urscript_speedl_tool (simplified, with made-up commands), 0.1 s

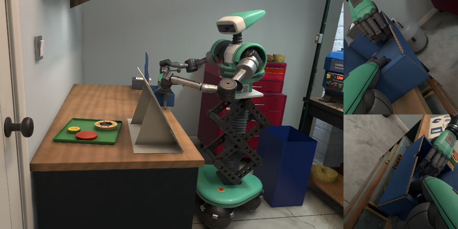R -23 439 1943, -13 99 -3, 14 -1 -99, 27, tips 16 32 122, 21 75 125, 4 75 125, -13 74 122, -27 89 109. L -15 457 1713, -5 100 4, 15 5 -99, 96, tips 15 34 109, 21 -127 110, 4 -127 111, -12 -128 108, -30 -123 86. Base. Camera 1303, 2 28 96, 100 -8 0

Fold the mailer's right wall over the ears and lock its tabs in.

right: speedl(in_tool([0.000, -0.007, -0.011, 0.00, 0.00, 0.00]), a=5)
right: rq_move(229)
right: set_thumb([0.000, 0.018, -0.013])
right: set_index([0.003, -0.016, -0.009])
right: set_middle([0.000, 0.000, 0.000])
right: set_ring([0.000, -0.011, 0.000])
right: set_little([0.000, 0.000, 0.000])
left: speedl(in_tool([0.000, 0.000, 0.000, 0.00, 0.00, 0.00]), a=5)
left: rq_move(0)
left: set_thumb([0.000, 0.000, 0.000])
left: set_index([0.000, 0.000, 0.000])
left: set_middle([0.000, 0.000, 0.000])
left: set_ring([0.000, 0.000, 0.000])
left: set_little([0.000, 0.000, 0.000])
set_base([0.000, 0.000, 0.00])
